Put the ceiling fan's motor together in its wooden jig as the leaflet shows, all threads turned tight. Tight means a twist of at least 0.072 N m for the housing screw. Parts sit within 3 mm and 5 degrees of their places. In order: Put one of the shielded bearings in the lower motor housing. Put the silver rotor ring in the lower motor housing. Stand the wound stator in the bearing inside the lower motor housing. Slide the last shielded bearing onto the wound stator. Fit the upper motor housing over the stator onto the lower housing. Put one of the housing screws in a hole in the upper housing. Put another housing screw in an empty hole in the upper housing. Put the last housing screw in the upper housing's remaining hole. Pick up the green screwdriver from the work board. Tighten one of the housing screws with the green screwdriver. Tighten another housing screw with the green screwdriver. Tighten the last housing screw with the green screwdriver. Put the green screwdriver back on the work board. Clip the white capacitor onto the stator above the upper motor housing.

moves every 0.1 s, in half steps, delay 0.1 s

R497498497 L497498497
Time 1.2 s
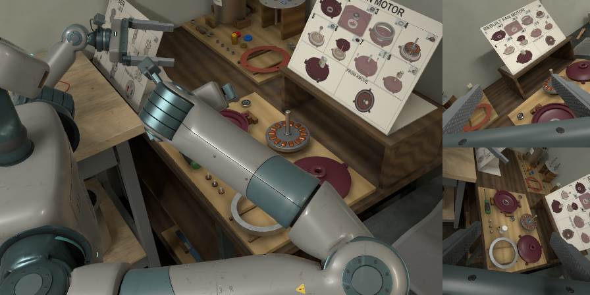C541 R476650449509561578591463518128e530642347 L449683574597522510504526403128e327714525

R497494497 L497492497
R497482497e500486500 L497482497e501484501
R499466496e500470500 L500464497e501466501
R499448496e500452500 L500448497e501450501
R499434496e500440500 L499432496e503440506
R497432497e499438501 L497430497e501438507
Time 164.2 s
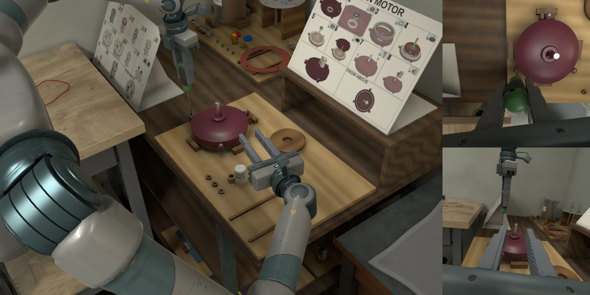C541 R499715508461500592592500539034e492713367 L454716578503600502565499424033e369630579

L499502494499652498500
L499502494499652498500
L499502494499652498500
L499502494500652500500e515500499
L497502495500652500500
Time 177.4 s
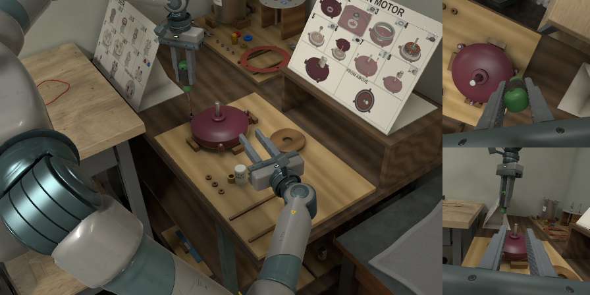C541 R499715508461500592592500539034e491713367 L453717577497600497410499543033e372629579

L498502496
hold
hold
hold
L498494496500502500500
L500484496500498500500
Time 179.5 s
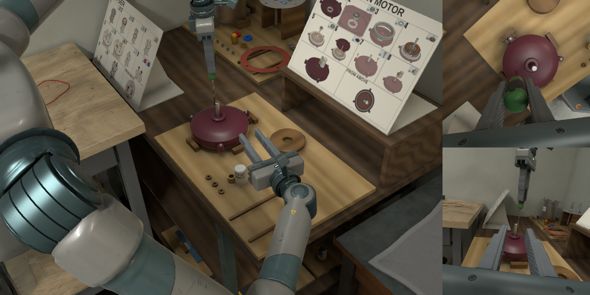C541 R499715508461500592592500539034e491713367 L475707578504600499513499401033e388624577

L547500501502346499500
L547500500502346499500e564498480
L547502500502346499500e563500478
L547502500502346499500e564498476
L547504500500346500500e571504472
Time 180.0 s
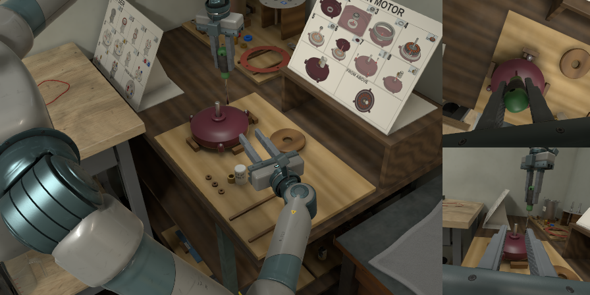C541 R499715508461500592592500539034e491713367 L485708579502600504593499464033e398624574

L545506501500346500500e570508470
L544508499502346499500e574510469
L542512500502352499500e569514469
L539514497502366499500e567514468
L530516497502396499500
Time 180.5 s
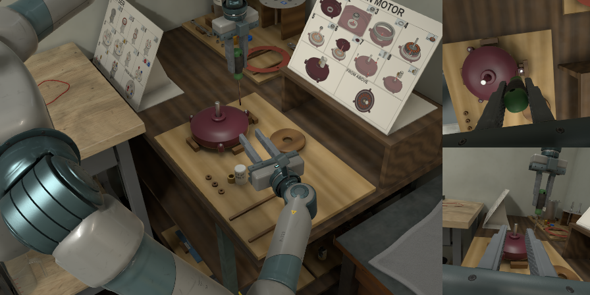C541 R499715508461500592592500539034e491713367 L494710579498600504578499563033e411624568

L519518498500430500500
L510512497500462500500
L504506498500482500500
hold
hold
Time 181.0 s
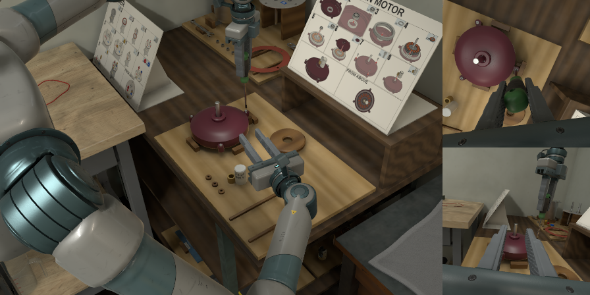C541 R499715508461500592592500539034e491713367 L498713579496600503547499588033e417626565

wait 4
L497496499
hold
hold
L495500498
L495504498
L495512498
L496518497500508500500
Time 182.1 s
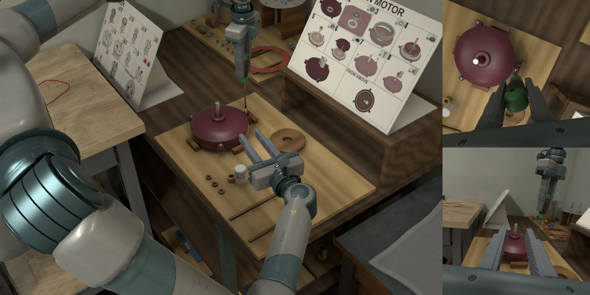C541 R499715508461500592592500539034e491713367 L497714580496600503547499588033e417627565

L497516499500546500500
L499510498500590500500
L497504499502624499500
L497504499502640499500
L500502500500646500500
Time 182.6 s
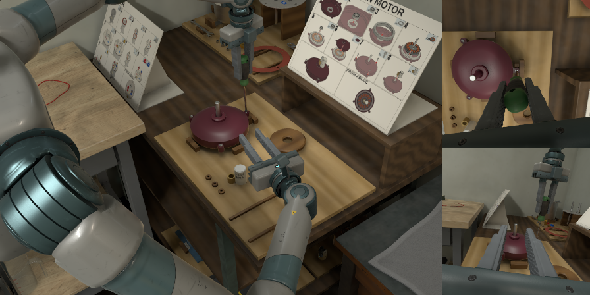C541 R499715508461500592592500539034e491713367 L497716580499600504582499557033e416628566

L500502500500648500500
L500502500500650500500
L499502498500650500500
L499502498500650500500
L498502496502650499500e503506501
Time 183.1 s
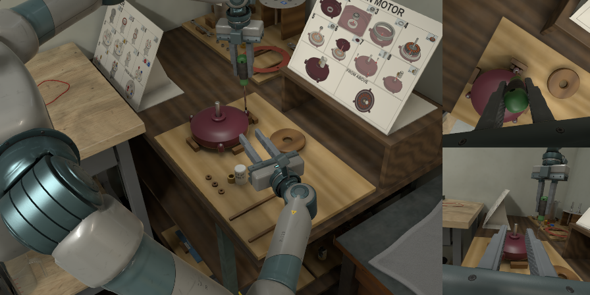C541 R499715508461500592592500539034e491713367 L498716580502600503595499469033e413630567

L498502496500650500500
L498502496500650500500
L498502496500648500500
L498502496500646500500
L497502495500646500500
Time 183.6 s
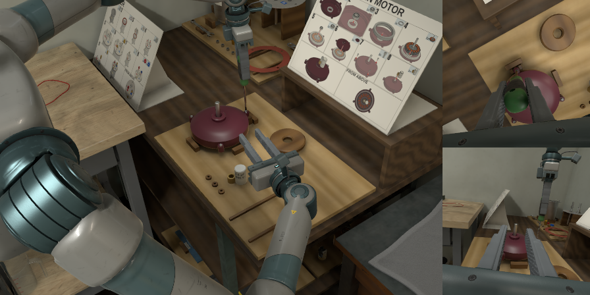C541 R499715508461500592592500539034e491713367 L498716580505600499513499401033e412631568

L497502495500646500500
L496504495500648500500
L496504495500648500500
L496504495500650500500
L496504495500650500500
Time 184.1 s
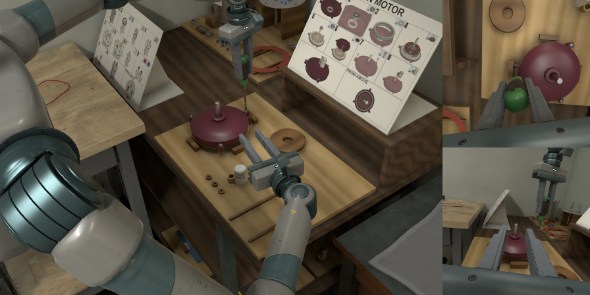C541 R499715508461500592592500539034e491713367 L498716579503600496429499429033e413633567

L496504497500650500500
L496504497500650500500
L495504498500650500500
L495504498500650500500e519500489
L495504498502650499500
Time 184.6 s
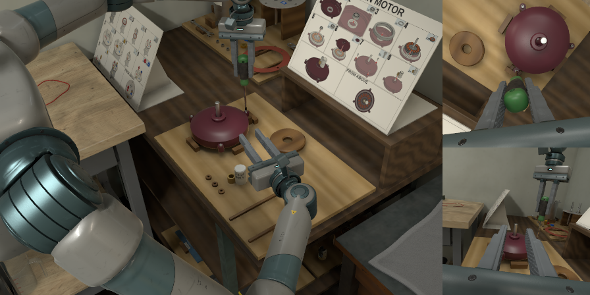C541 R499715508461500592592500539034e491713367 L498716579498600496406500534033e416634565

L495504498503644501500
L496504497501608502500
L497502499501564502500
hold
hold
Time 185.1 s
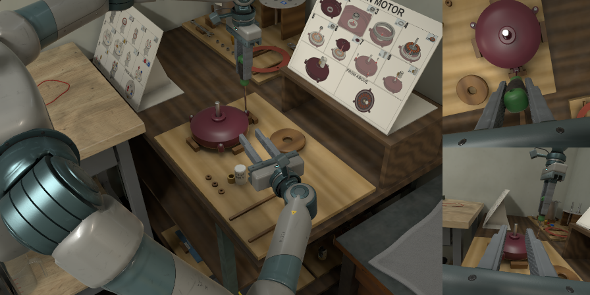C541 R499715508461500592592500539034e491713367 L497716579496600499454499589033e417633565

hold
hold
L496490497
L496480497500492500500
L496478497500452500500
L498482496500404500500
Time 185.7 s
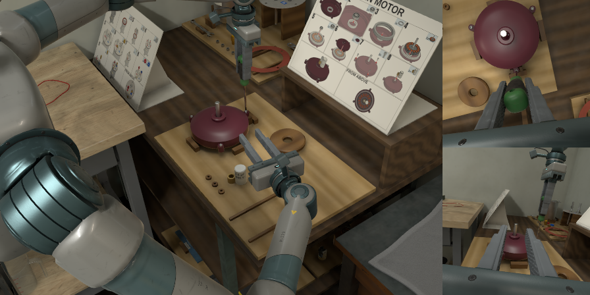C541 R499715508461500592592501539034e491713367 L497715579496600499457499590033e417633565

L500490496500368500500
L501494497500352500500
L501496497500348500500
L501496497500348500500
L499496498500350500500e499496503
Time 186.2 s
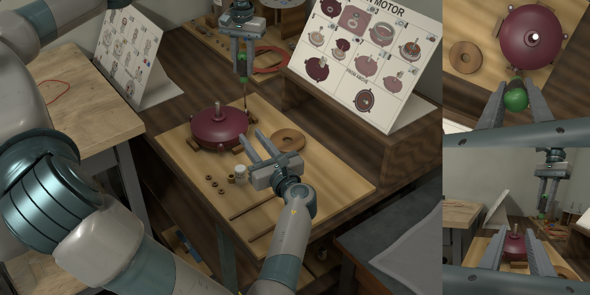C541 R499715508461500592592500539034e491713367 L497713579498600496405499531033e416632566

L499496498500350500500
L499496498500350500500
L499498498500350500500
L500498500500352500500
L500496500500354500500
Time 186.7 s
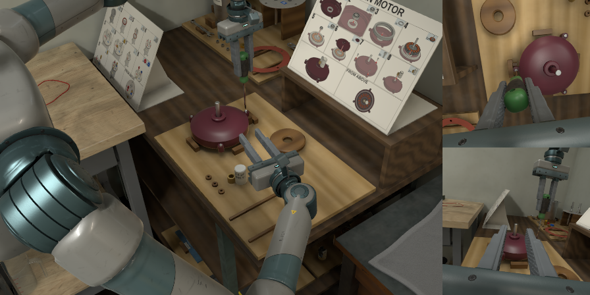C541 R499715508461500592592500539034e491713367 L498713579502600496425499434033e413631567

L499496498500356500500
L497496499500356500500e500488500
L496496500500356500500
L497496499500356500500
L497498499500356500500
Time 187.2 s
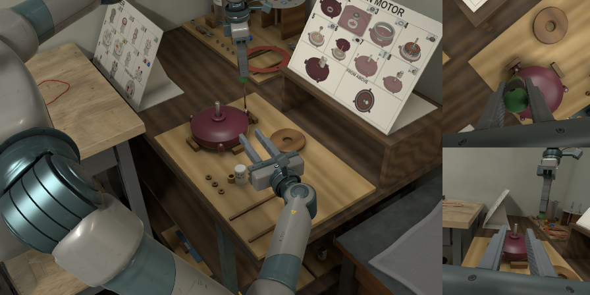C541 R499715508461500592592501539034e491713367 L498713580504600499515499401033e412629568

L497498499500354500500
L497502499500354500500
L496502497501352502500
L496502497501350502500
L496502497501348502500
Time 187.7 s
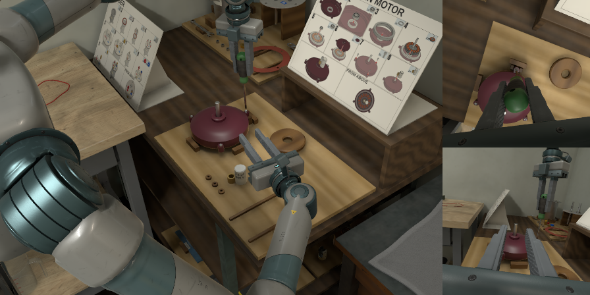C541 R499715508461500592592500539034e491713367 L498714580503600503592499460033e412628568

L496502497502350499500
L496508497502388499500e522502490
L496512497500434500500
L498510496
L498506496500490500500
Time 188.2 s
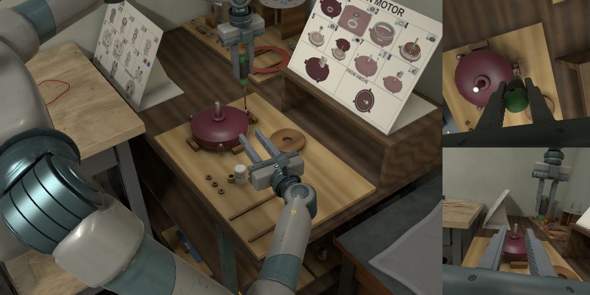C541 R499715508461500592592500539034e491713367 L497715580499600504590499544033e415628566

hold
hold
hold
L497502499500548500500
L499504498500596500500
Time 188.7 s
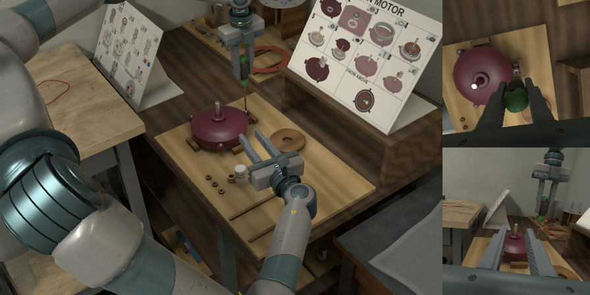C541 R499715508461500592592500539034e491713367 L497716580499600504588499548033e416628566

L499504498500634500500
L499504498500648500500
L499504498500650500500
L499504498500652500500
L499504498500650500500
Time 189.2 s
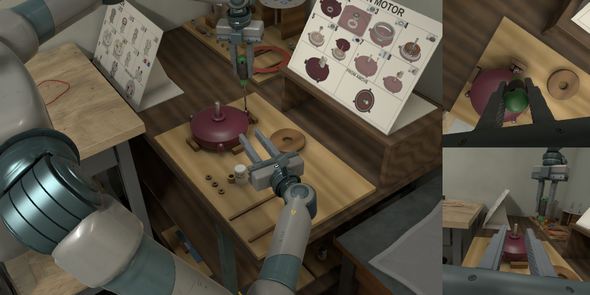C541 R499715508461500592592500539034e491713367 L498716580503600504592499462033e413629567

L498502496500648500500
L498502496500646500500e504508498
L498504496500646500500
L498504496500646500500
L498502496500646500500
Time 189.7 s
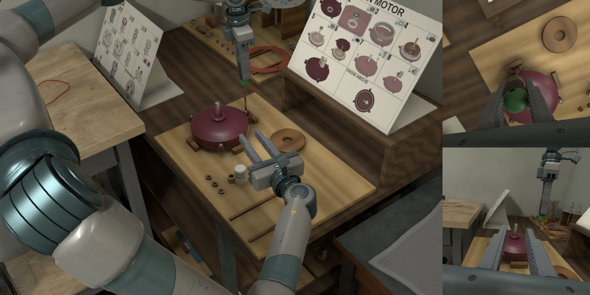C541 R499715508461500592592501539034e491713367 L498716580505600500527499404033e412631568

L496502495500646500500
L496504495500646500500
L496504495500646500500
L496504495500648500500
L496502495500650500500
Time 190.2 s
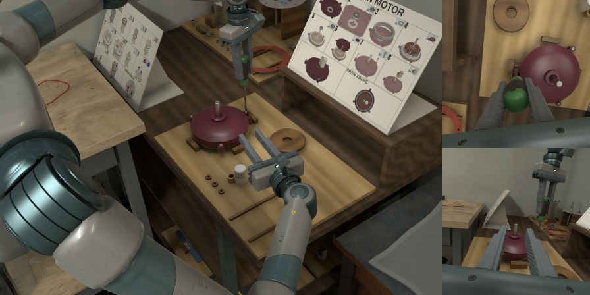C541 R499715508461500592592500539034e492713367 L498716579503600496427499432033e413632567

L496504497500650500500e526504485
L495504498500652500500
L495504498500654500500
L495504498502656499500
L495504498502658499500
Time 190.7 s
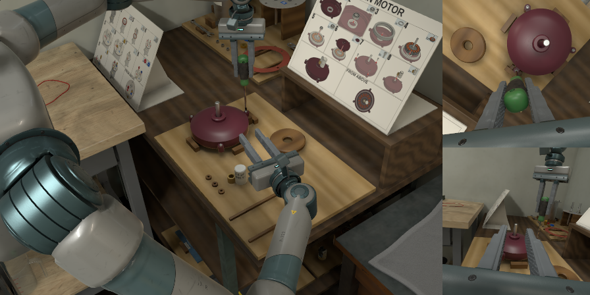C541 R499715508461500592592500539034e491713367 L498716579498600495404500527033e416633566

L495502498503656501500
L496492500501620502500
L497482499
L497478499500496500500
L498480496500428500500
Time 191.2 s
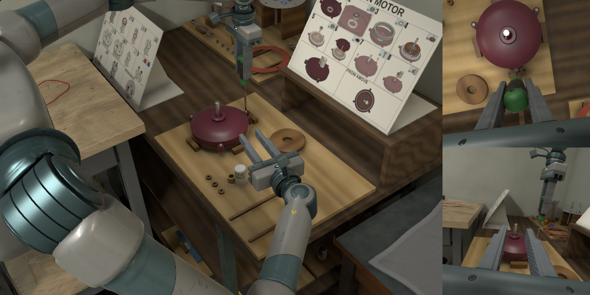C541 R499715508461500592592501539034e491713367 L497716579496600498452499588033e417633565

L498488496500380500500
L500494496500356500500
L501496497500348500500e500494500
L501498497500348500500
L499496498500350500500
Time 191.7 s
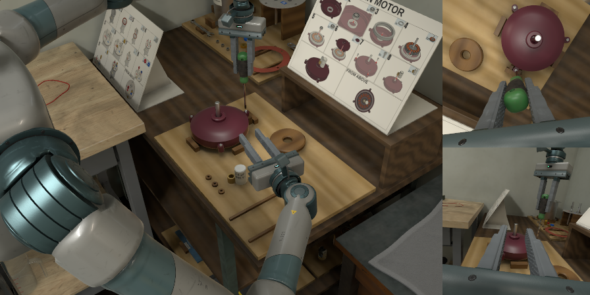C541 R499715508461500592592500539034e491713367 L497714579498600496403499525033e416632566

L499496498500350500500
L499496498500350500500
L500496500500350500500
L499496498500350500500
L499496498500352500500
